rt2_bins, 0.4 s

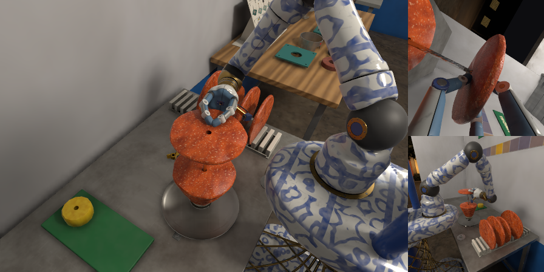R 383 122 326, -27 96 3, 0 -3 100, 5, tips 0 -16 146, 4 5 146, -6 5 143. Base. Camera 173 558 767, 33 -62 -71, -85 -53 7

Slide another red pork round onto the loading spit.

0 128 129 124 94 118 129 224 128 128 128 128 128 128 128 128 128 128 128 128
